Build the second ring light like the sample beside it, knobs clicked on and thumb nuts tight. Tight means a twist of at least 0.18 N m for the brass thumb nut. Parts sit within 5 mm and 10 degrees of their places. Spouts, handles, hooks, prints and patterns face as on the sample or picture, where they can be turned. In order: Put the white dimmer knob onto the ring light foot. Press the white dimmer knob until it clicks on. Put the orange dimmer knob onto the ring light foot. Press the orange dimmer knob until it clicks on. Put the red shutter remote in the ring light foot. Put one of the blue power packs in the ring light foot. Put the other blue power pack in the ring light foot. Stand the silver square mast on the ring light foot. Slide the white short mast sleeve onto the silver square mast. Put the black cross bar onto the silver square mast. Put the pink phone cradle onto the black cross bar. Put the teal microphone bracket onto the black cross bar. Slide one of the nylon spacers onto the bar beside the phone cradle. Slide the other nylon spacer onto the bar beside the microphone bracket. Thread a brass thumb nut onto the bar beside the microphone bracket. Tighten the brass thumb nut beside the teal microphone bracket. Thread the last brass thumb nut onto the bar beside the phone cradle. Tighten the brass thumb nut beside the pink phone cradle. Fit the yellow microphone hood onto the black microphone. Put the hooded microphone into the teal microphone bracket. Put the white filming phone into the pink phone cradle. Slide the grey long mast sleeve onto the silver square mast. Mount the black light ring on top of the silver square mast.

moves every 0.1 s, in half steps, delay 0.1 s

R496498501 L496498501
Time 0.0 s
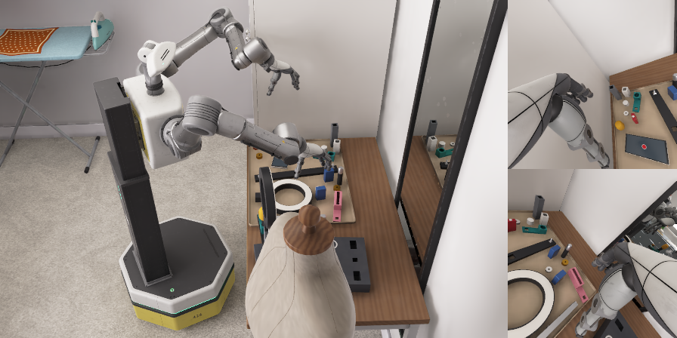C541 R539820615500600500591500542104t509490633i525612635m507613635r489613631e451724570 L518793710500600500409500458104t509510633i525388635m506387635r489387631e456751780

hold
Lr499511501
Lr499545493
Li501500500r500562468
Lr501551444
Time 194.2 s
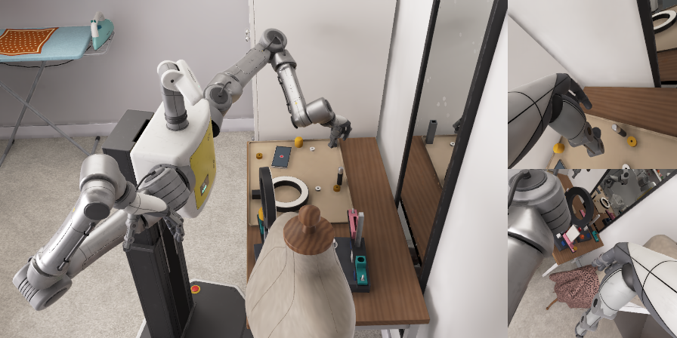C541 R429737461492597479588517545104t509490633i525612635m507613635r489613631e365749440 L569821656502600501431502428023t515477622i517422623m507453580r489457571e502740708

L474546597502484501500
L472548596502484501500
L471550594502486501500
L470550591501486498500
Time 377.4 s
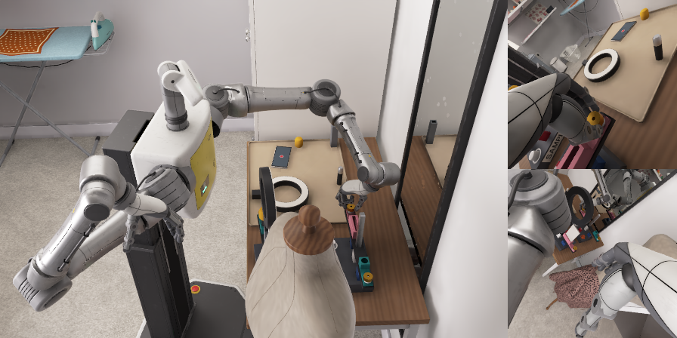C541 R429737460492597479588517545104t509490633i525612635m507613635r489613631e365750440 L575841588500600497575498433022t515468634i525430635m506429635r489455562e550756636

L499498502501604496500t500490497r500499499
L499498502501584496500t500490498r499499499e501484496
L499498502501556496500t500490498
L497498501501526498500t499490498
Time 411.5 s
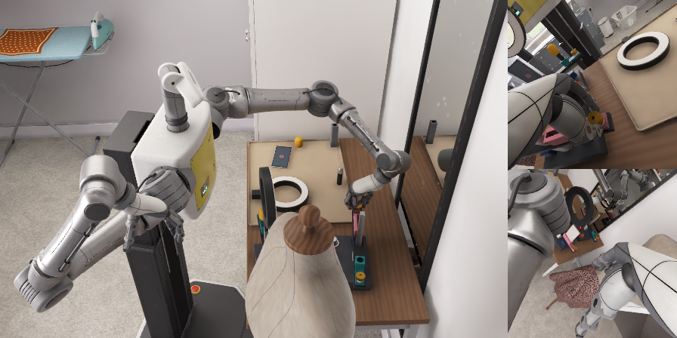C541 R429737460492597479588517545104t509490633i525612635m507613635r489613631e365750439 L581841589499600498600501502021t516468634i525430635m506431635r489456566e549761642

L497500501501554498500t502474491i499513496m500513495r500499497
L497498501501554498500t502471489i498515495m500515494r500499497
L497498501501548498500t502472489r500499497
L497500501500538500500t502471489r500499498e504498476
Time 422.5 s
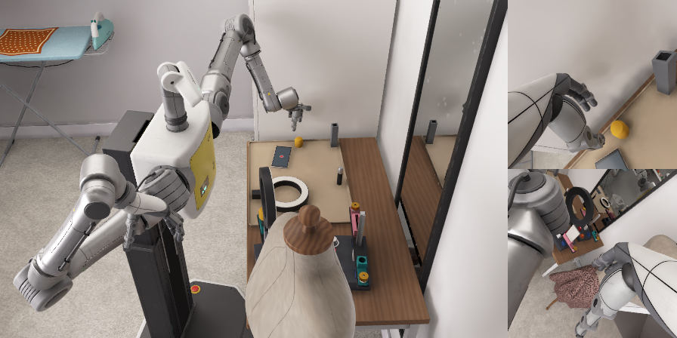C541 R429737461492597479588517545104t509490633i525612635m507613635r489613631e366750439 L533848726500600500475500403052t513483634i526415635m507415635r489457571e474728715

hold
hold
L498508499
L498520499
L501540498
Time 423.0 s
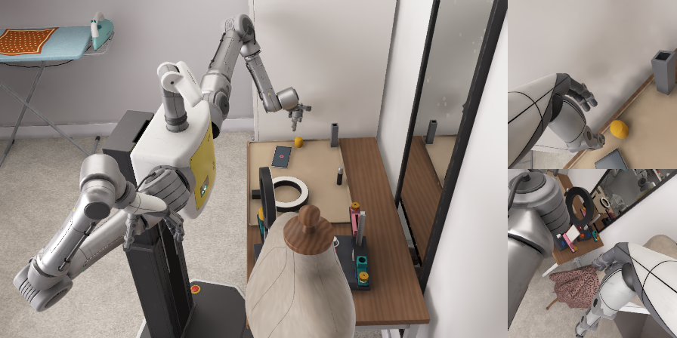C541 R429737461492597479588517545104t509490633i525612635m507613635r489613631e366750439 L533849725500600500475500403052t513483634i526415635m507415635r489457571e475730716

L503556499
L510564497499500497500
L517558495
L513550494e506556506
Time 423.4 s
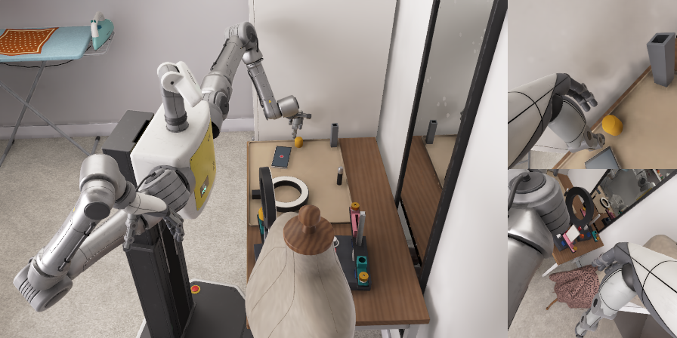C541 R429737461492597479588517545104t509490633i525612635m507613635r489613631e366750439 L535861725500600499475500403052t513483634i526415635m507415635r489457571e479741717

L506540496e505546504
L500530500
L500520500
L498512499
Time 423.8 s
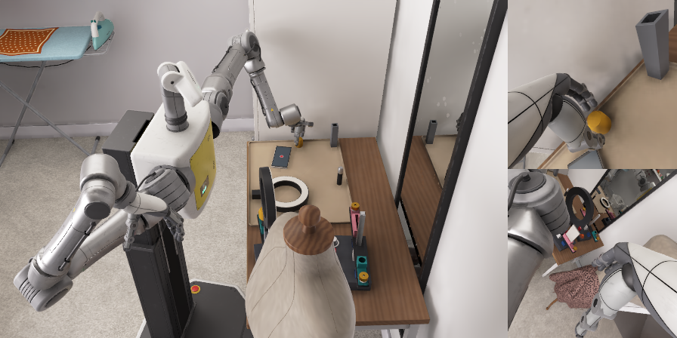C541 R429737461492597479588517545104t509490633i525612635m507613635r489613631e366750439 L537869724500600500475500403052t513483634i526415635m507415635r489457571e480749718

hold
hold
hold
Lt501496500i500503500m500503500
Lt501495500i500505500m500505500
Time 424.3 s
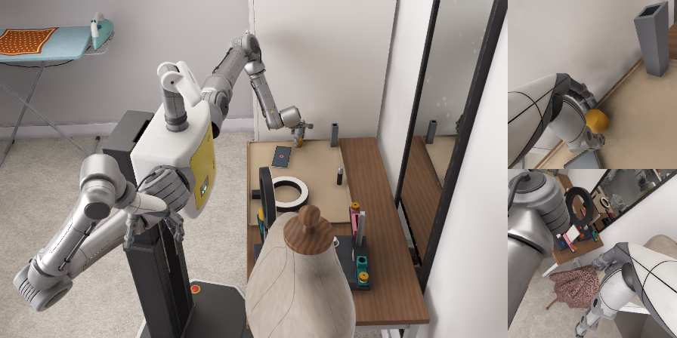C541 R429737461492597479588517545104t509490633i525612635m507613635r489613631e366750439 L537870724501600500475500403051t513482634i526415635m507415635r489457571e480749718

Lt501495500i500505500m500505500
Lt501496500i500505500m500505500
Li500505500m500505500
Lt500497500i500505500m500505500
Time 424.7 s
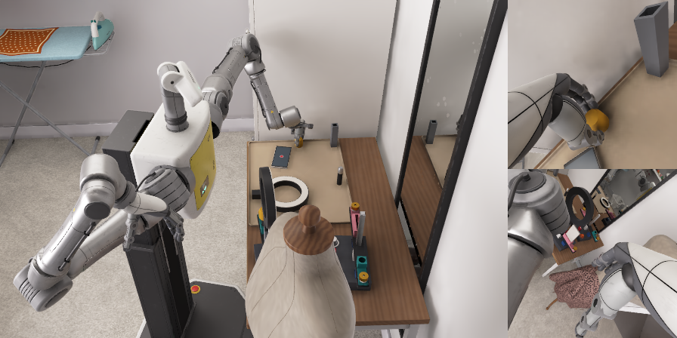C541 R429737461492597479588517545104t509490633i525612635m507613635r489613631e366750439 L537870724501600500475500403038t514477634i526422635m507422635r489457571e480749718

Lt500497500i500505500m500505500
Lt500497500i500505500m500505500
Lt500501500i500505500m500502500
L498498499t500493499i499503499m500503499
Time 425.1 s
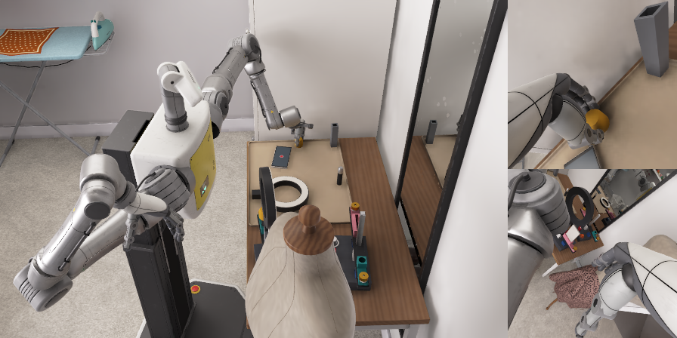C541 R429737461492597479588517545104t509490633i525612635m507613635r489613631e366750439 L537870724501600500475500403033t514477634i526427636m507427636r489457571e480749718

Lt501483496i499505498m500506497r500500497
Lt502475493i499508497m500509496
L498492499t502478494i499510497r500500497
L498484499t502479494i498511497m500511496r500500497
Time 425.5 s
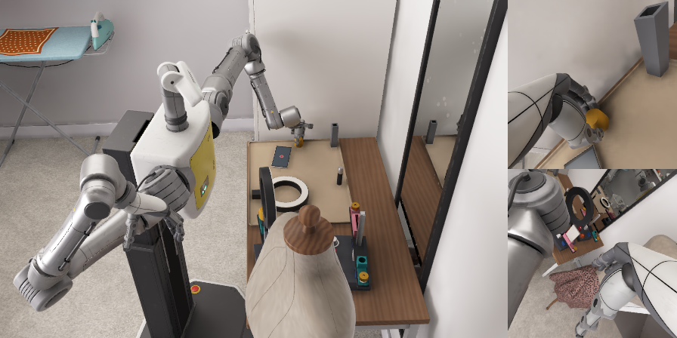C541 R429737461492597479588517545104t509490633i525612635m507613635r489613631e366750439 L536870724501600500475500403030t515473633i526427635m507427635r489457568e480749718

L501470496500502500500t501479494r500500497
L506456489500506500500t501479494r500500497
L514448473500514500500t501479494r500499497
L527450448500522500500t501479494r500499497
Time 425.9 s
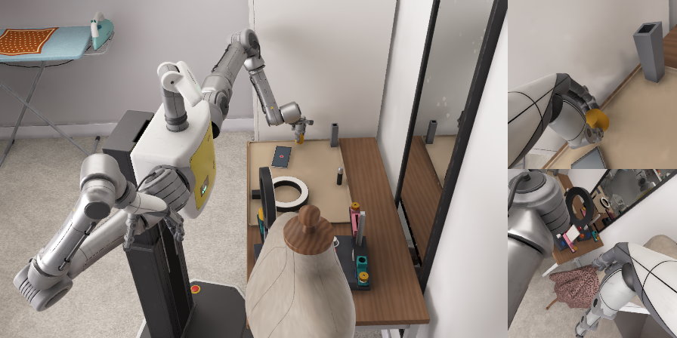C541 R429737461492597479588517545104t509490633i525612635m507613635r489613631e366750439 L538862722501600500470500405030t515473633i526427635m507427635r489456564e478742717

L538456429500530500500t501479494r500499497
L546462419500534500500t501479494r500499498
L546468417500536500500t501479494
L545472420500536500500t501479494r499498499
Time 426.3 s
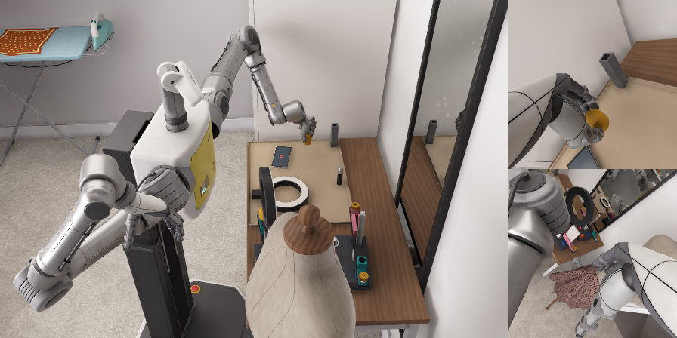C541 R429737461492597479588517545104t509490633i525612635m507613635r489613631e366750439 L547854706500600500448500414030t515473633i526427635m507427635r489455561e480741717

L543474422500538500500t501479494
L540474423500538500500t501479494
L541474425498538499500t501479494
L541474427498536499500t501479494
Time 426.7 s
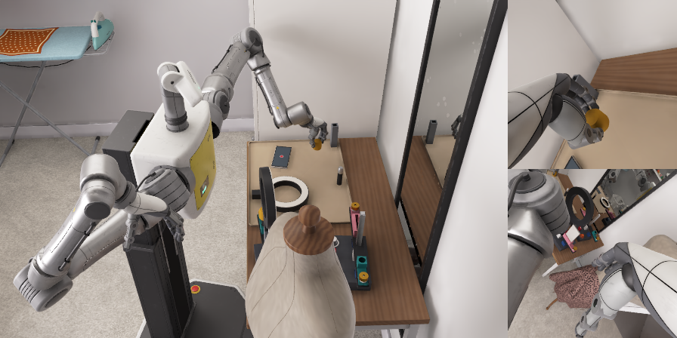C541 R429737461492597479588517545104t509490633i525612635m507613635r489613631e366750439 L556849690500600500427500432030t515473633i526427635m507427635r488453560e483744716

L542474424498536499500t501479494
L543474422498538499500t501479494
L543472420500536500500t501479494
L545472414500536500500t501479494
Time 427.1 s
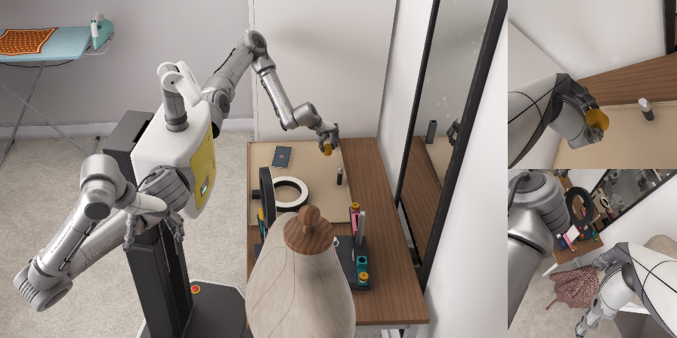C541 R429737461492597479588517545104t509490633i525612635m507613635r489613631e366750439 L565843673500600500412500453030t515473633i526427635m507427635r488453560e488748715

L543480420498532499500t501479494e537524485
L538496429498526499500t501479494e540528484
L526508450499518497500t501479494
L514516473501510498500t501479494
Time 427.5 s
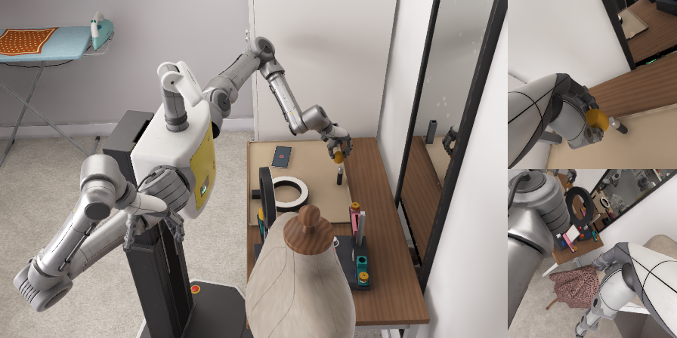C541 R429737461492597479588517545104t509490633i525612635m507613635r489613631e366750439 L574842658500600500404500471030t515473633i526427635m507427635r488453560e495754712

L503516491500506500500t501479494
Lt501479494
L497500501498500499500t501479494
Lt501479494
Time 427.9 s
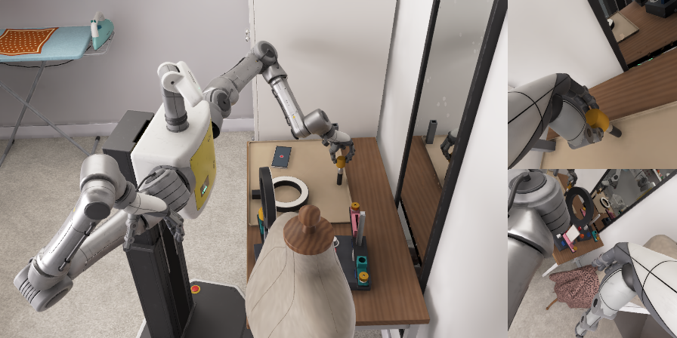C541 R429737461492597479588517545104t509490633i525612635m507613635r489613631e366750439 L574844657500600500403500474030t515473633i526427635m507427635r488453560e496756711

Lt501479494
L497500501t501479494
L499502502t501479494
L499504502t501479494
L499504502t501479494
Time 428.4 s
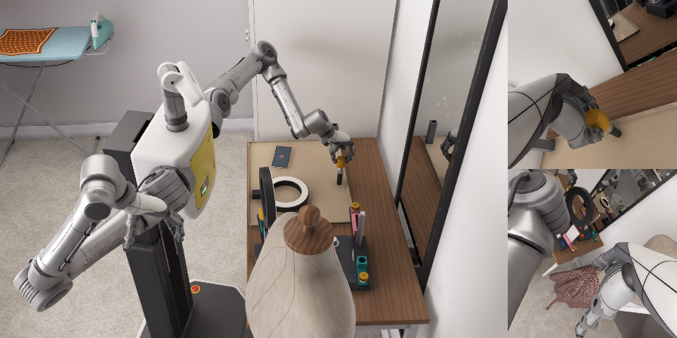C541 R429737461492597479588517545104t509490633i525612635m507613635r489613631e366750439 L575845657500600499404500474030t515473633i526427635m507427635r488453560e496756711

L499504502501500498500t501479494
L499506502t501479494m499511496
L499508502t501479494
L497510501t501479494
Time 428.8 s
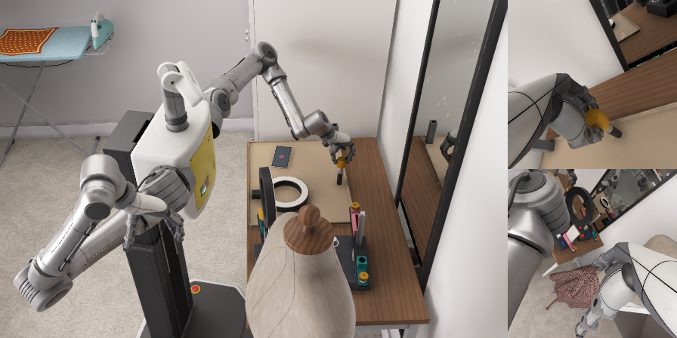C541 R429737461492597479588517545104t509490633i525612635m507613635r489613631e366750439 L575846658501600500404500474030t515473633i526427635m507427635r488453560e496758711

L497508501t501479494
L497508501t501479494
L499508502t500479494
L500506500t500479494
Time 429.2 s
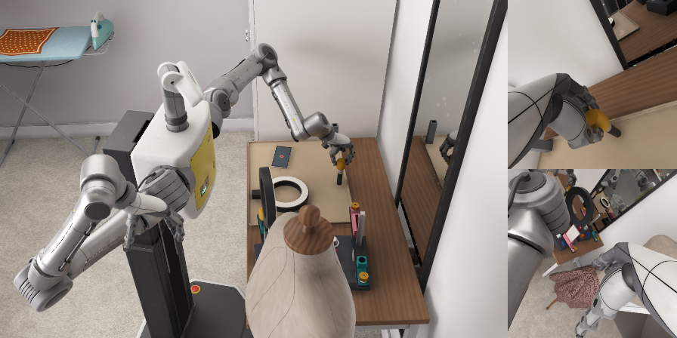C541 R429737461492597479588517545104t509490633i525612635m507613635r489613631e366750439 L575849658500600500404500474030t515473633i525427635m506427635r488453560e496759711

L498504499t500479494
L498504499t500479495
L497504501t500479495
Lt500479495
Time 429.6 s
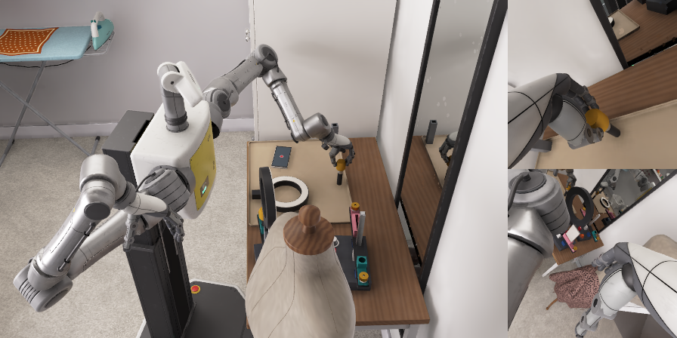C541 R429737461492597479588517545104t509490633i525612635m507613635r489613631e366750439 L575849658501600500404501474030t515474634i525427635m506427635r488453560e496760711

Lt500479494
Lt500478494i499511498
Lt500478494
L498504499t501472491i499514496m500513495
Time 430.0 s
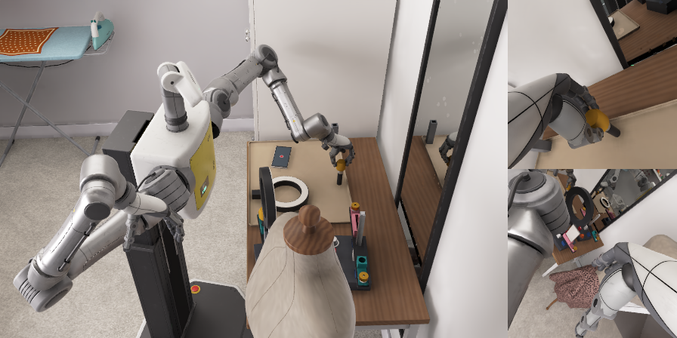C541 R429737461492597479588517545104t509490633i525612635m507613635r489613631e366750439 L575850658501600500404501474030t515474634i526427635m506427635r488453560e496760711

L498506499t501471491m500514495
L497508501t501469490i498515496m499515495
L497508501t501469490
L497510501t501469490
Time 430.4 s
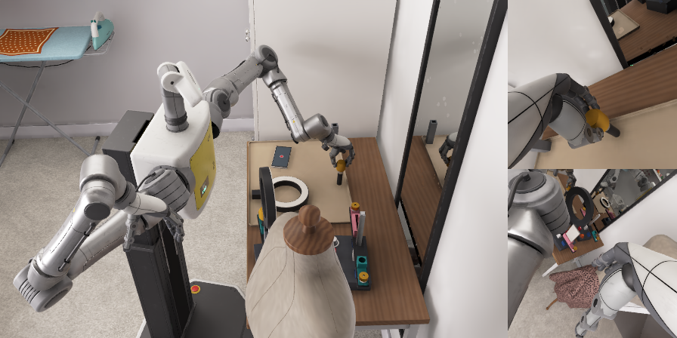C541 R429737461492597479588517545104t509490633i525612635m507613635r489613631e366750439 L575850658501600500404501474029t515473634i527428635m506428635r488453560e497761711

L497512501t501469490
L497514501t501469489
L497514501t501469489
L497514501t501469489i497515495
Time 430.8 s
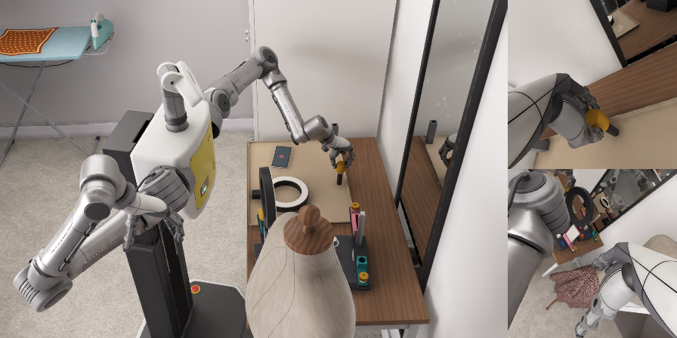C541 R429737461492597479588517545104t509490633i525612635m507613635r489613631e366750439 L575852658501600500404500474029t515473634i527428635m506428635r488453560e497762711

L498514499t501470490m500515494
L498514499t501470490
L497514501t501470490
L497514501t501470490
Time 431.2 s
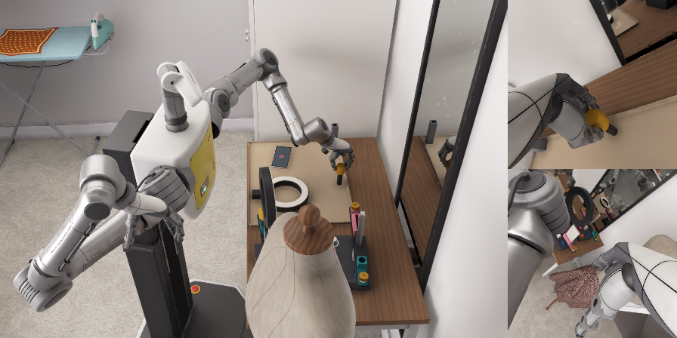C541 R429737461492597479588517545104t509490633i525612635m507613635r489613631e366750439 L575855658501600500404501474029t515473634i526428635m506428635r488453560e497764710

L497514501t501470490
L497518501t501469490
L497520501t501469490
L497522501t503469490
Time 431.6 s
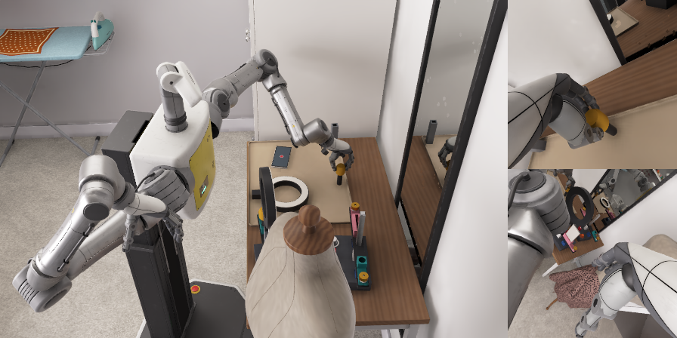C541 R428737460492597479588517545104t509490633i525612635m507613635r489613631e366750439 L575855658501600500403501474029t515473634i526428635m506428635r488453560e497765710

L497526501t503469490
Lt503469490
L499502502t503469490
Lt503469490
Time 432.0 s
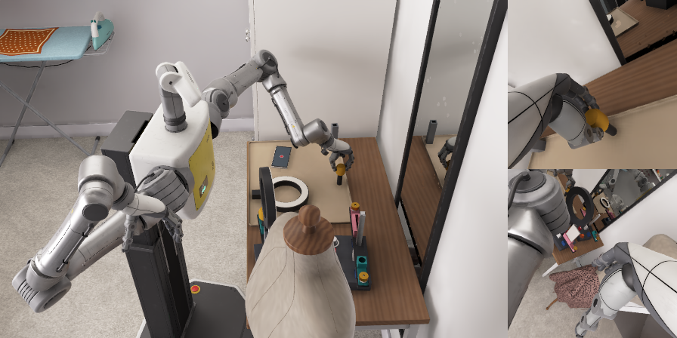C541 R428737460492597479588517545104t509490633i525612635m507613635r489613631e366750439 L575855658501600500403501474029t515473634i526428635m506428635r488453560e497765710

L501504503t503469490
Lt503469490m500515494
Lt503469490
Lt503469490
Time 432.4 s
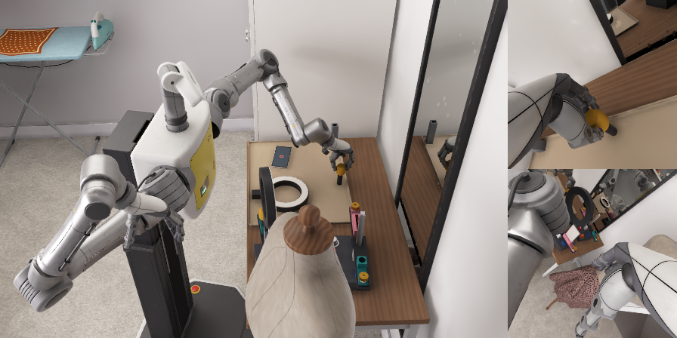C541 R429737461492597479588517545104t509490633i525612635m507613635r489613631e366750439 L575855658501600500403501474029t515473634i526428635m506428635r488453560e497764710

L499498502t503469490
Lt503469490
Lt503469490
Lt503469490
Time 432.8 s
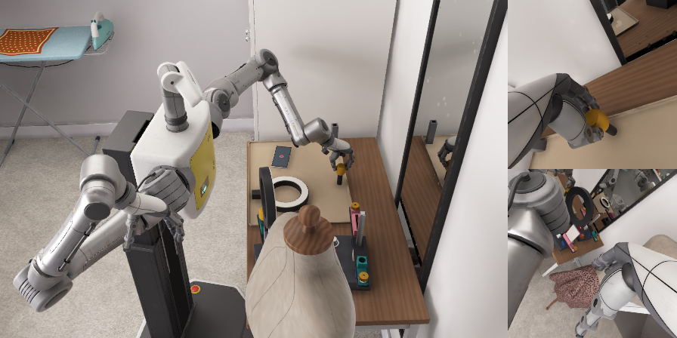C541 R429737461492597479588517545104t509490633i525612635m507613635r489613631e366750439 L575855658500600500404500474029t515473634i526428635m507428635r488453560e497764710

Lt503469490
L498500499t502478494i498511497m500511496
L496502499t500493499i499503499m500503499
L494504500t500501500i500499500m500499500
hold
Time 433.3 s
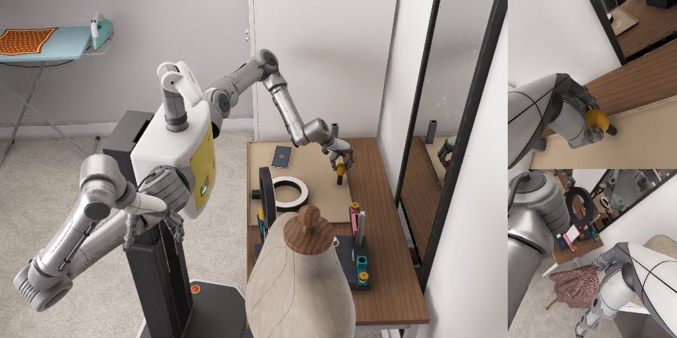C541 R429737461492597479588517545104t509490633i525612635m507613635r489613631e366750439 L575855658501600500404501474031t514475634i526427635m507427635r488453560e497764710

Li500499500m500499500
L497504501t500501500i500499500
Lt500503500i500497500m500497500
Lt499506500i500493500m500492500r500502504
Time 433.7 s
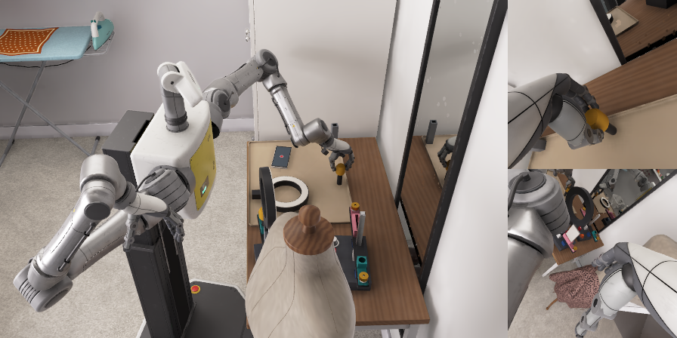C541 R429737461492597479588517545104t509490633i525612635m507613635r489613631e366750439 L575856658501600500404500474035t514476634i526425635m507425635r488453560e497765710

Lt499506500i500492500m500491500r500501505
Lm500494500r500501506
Lt500501500m500498500r501501506
hold
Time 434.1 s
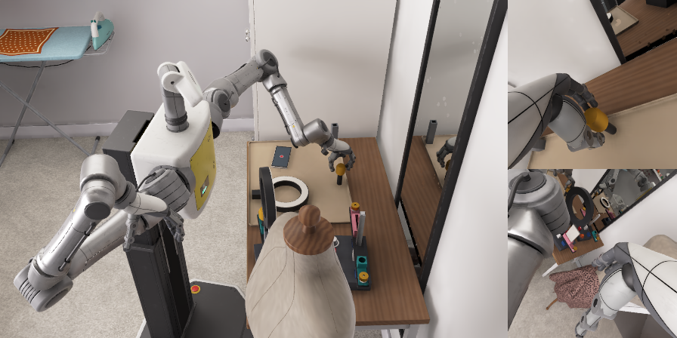C541 R429737461492597479588517545104t509490633i525612635m507613635r489613631e366750439 L575856658501600500404500474049t513482634i526417635m507416635r489455566e497765710

L500494500497500501500r500501504
L502492501t500497500i499502500m500502500
L502494501499498502500t501495500i499505500m500505500
hold
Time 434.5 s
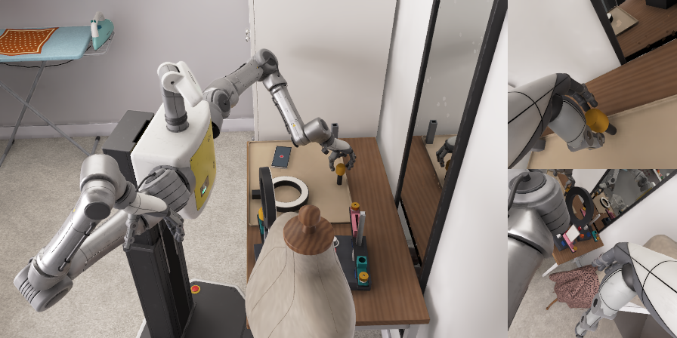C541 R429737461492597479588517545104t509490633i525612635m507613635r489613631e366750439 L575855658500600499404499474046t514480634i526418635m507418635r489456571e497764710

Lt501496500i500504500m500505500
L497498501t501497500i500504500m500505500
Lt500497500i500504500m500505500
Lt501497500i500504500m500505500
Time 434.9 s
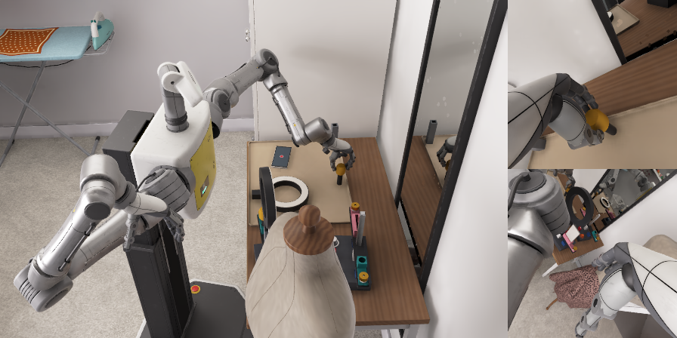C541 R429737461492597479588517545104t509490633i525612635m507613635r489613631e366750439 L575855658499600499404499473035t514476634i525424635m507424635r489456571e497764710

Lt500501500i500504500m500505500
Lt500499500i501500500m500501500
Lt501491499i500502500m500502499r500500499
Lt502483497i499505499m500505498r500500497
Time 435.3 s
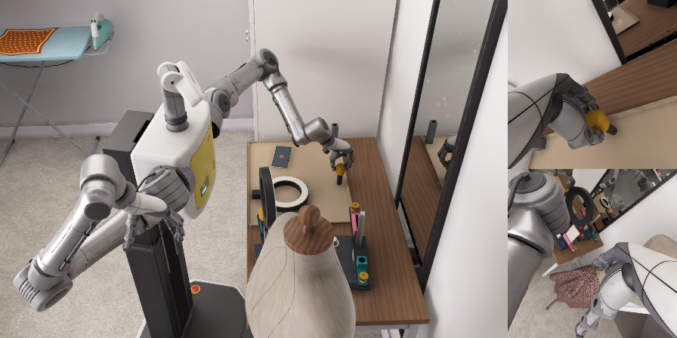C541 R429737461492597479588517545104t509490633i525612635m507613635r489613631e366750439 L575855658499600499404499473034t514477634i526426635m507427636r489456571e497764710

Lt502481495i499508498m500508497
L498496499t501483495i499509497m500509496r500500497
L498488499t501482495i499511497m500511496r500500497
L498474499501502498500t501482496r500500497
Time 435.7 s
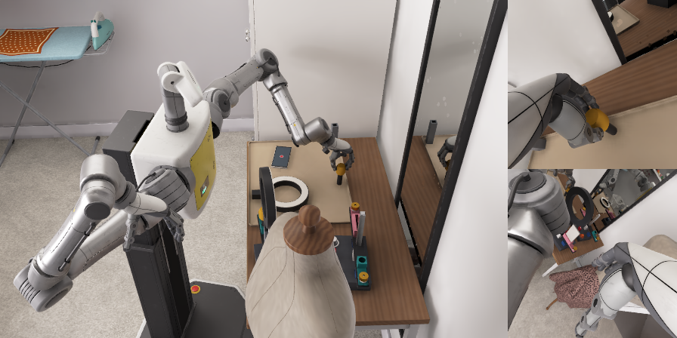C541 R429737461492597479588517545104t509490633i525612635m507613635r489613631e366750439 L575855658499600499404499473030t515473634i526427635m507427635r489456568e497763710

L501458496501508498500t501481496r500499497
L508444490501514498500t501481495i498509498m499510497r500499497
L527434478501520498500t502480495r500499497
L548436462500526500500t502481495r500499497
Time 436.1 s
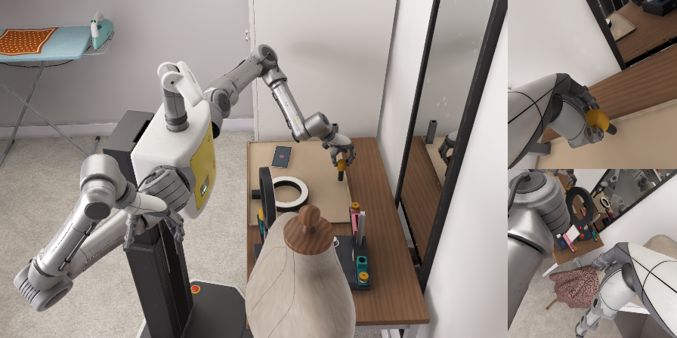C541 R429737461492597479588517545104t509490633i525612635m507613635r489613631e366750439 L576846657500600499402500480030t515474634i526427635m507428635r489455563e497757711

L566454445500532500500t501481495
L571470432500534500500t501481495r500499498
L560478419499536497500t501481495e554514466
L544476412499536497500t501481495e556508462
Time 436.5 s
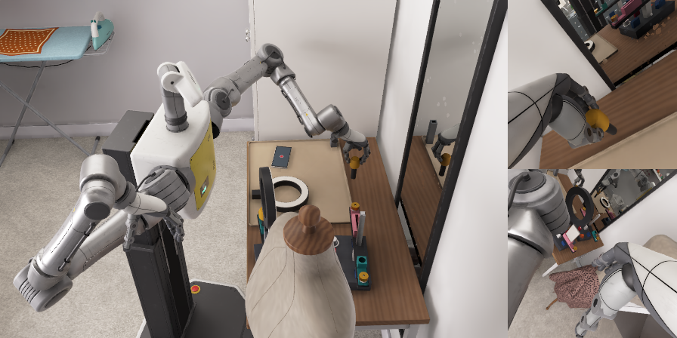C541 R429737461492597479588517545104t509490633i525612635m507613635r489613631e366750439 L590837644500600499400500503030t515474634i525427635m506428635r489454560e507759705

L528474408501538498500t501481495
L518474409501538498500t501481495
L512478413498538499500t501481495
L509478414498538499500t501481495
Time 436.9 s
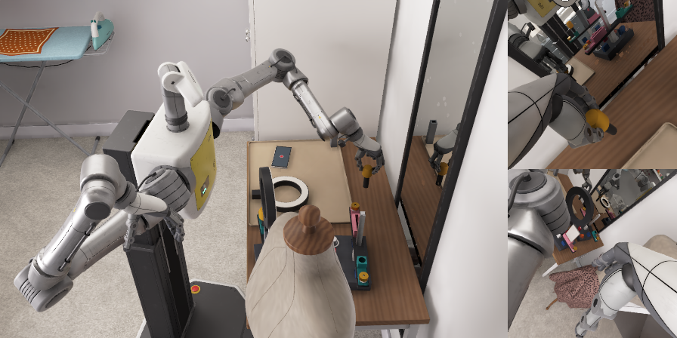C541 R429737461492597479588517545104t509490633i525612635m507613635r489613631e366750439 L596833625501600500405501530030t515474634i525427635m506428635r489454560e517760698

L507476413498538499500t501481495
L504474412501536498500t501481495
L503474414501536498500t501481495
L500476415500538500500t501481495e545486452
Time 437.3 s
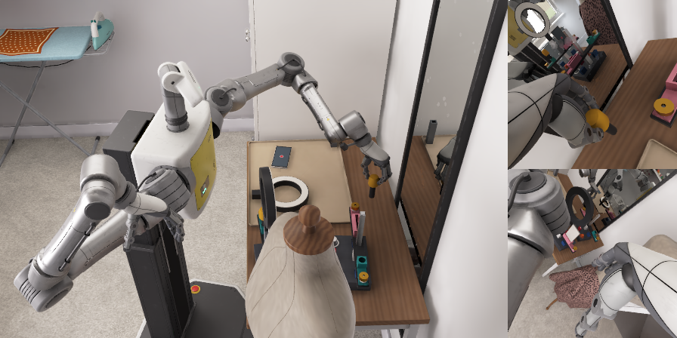C541 R429737461492597479588517545104t509490633i525612635m507613635r489613631e366750439 L598828606501600500417501555030t515474634i525427635m506428635r489454560e526759689

L498476415498538499500t501481495e543482451
L498474415498538499500t501481495e541484449
L497474414498538499500t501481495e540486446
L497474414500536500500t500481495e544486437
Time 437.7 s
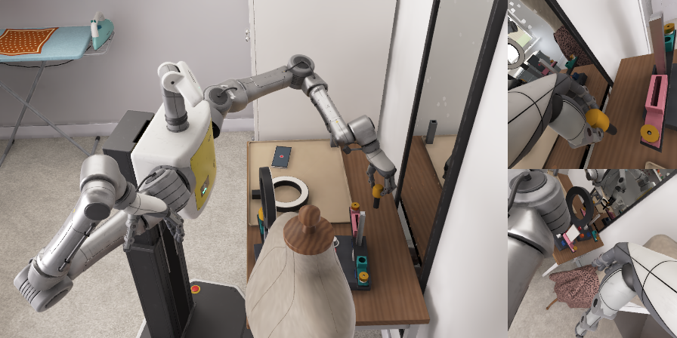C541 R429737460492597479588517545104t509490633i525612635m507613635r489613631e365750439 L598824588501600499435501576030t515474634i525427635m506428635r489454560e534755678

L493476411500536500500t500481495e543484432
L492474408500538500500t500481495i499509498
L489472405501538498500t500481495
L487470404499536497500t500481495
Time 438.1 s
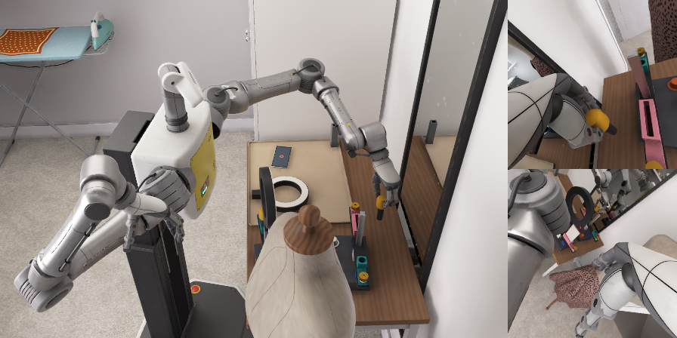C541 R429737460492597479588517545104t509490633i525612635m507613635r489613631e366750439 L597819569500600499459501591030t515474634i526427635m506428635r489454560e543752664

L482472402498536499500t500481495
L477472403500534500500t500481495
L468470404500532500500t500481495e524490419
L456472408498528499500t500481495
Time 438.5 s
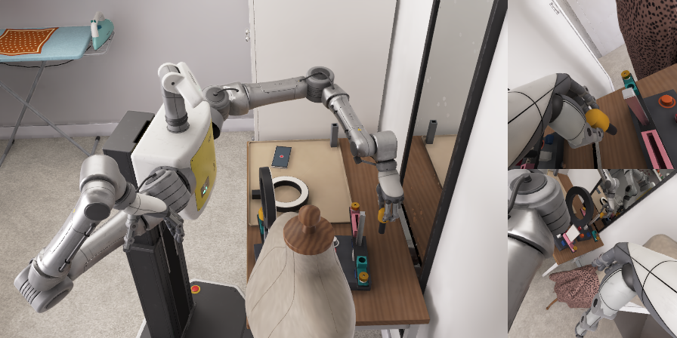C541 R429737460492597479588517545104t509490633i525612635m507613635r489613631e366750439 L594813547501600499483501599030t515474634i526427635m506428635r489454560e549752647

L439476419498520499500t500481495
L429482432500512500500t500481495
L429496447t500481495
L439510462t500481495
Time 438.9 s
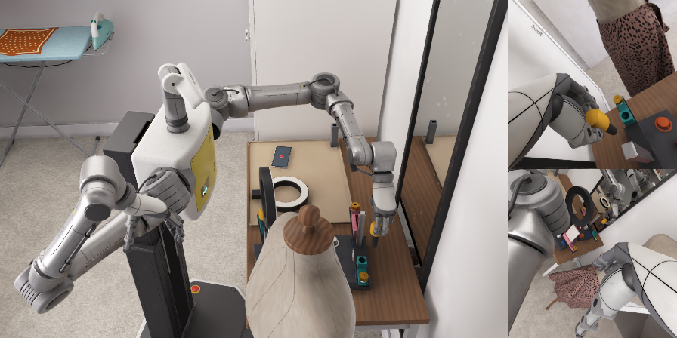C541 R429737460492597479588517545104t509490633i525612635m507613635r489613631e366750439 L581810530501600499496501600030t515474634i526427635m506427635r489454560e551750637

L461518478498500499500t500481495
L481520489t500481495
Lt500481495
L497502503t499481495
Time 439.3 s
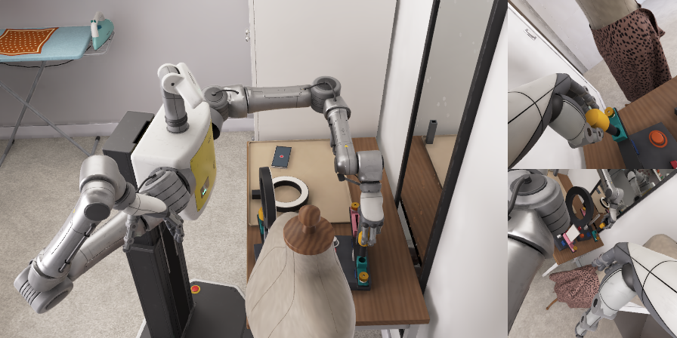C541 R429737460492597479588517545104t509490633i525612635m507613635r489613631e366750439 L574813526501600499496501600030t515474634i526427635m506427635r489454560e551753635

Lt499481495
Lt499481495
Lt499481495
Lt499481495
